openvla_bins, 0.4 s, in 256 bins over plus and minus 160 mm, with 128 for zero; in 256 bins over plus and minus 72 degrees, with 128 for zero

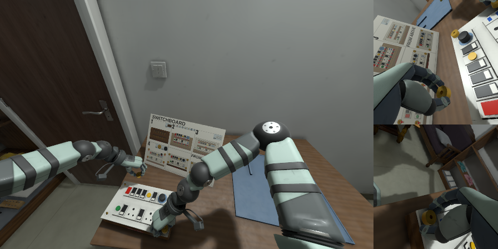R -79 375 451, 0 81 58, -92 23 -32, 31, tips 13 18 104, 20 61 105, 6 61 106, -9 34 55. L -226 230 582, 0 81 59, -96 16 -22, 17, tips 13 -24 104, 20 -54 105, 6 -53 105, -9 -36 47. Base. Camera 1414, 0 -81 -59

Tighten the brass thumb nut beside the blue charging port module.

128 129 129 128 58 78 98 128 128 128 128 128 128 128 128 128 128 128 128 128 128 128 128 128 128 6 127 128 128 128 128 128 128 128 128 128 128 128 128 128 128
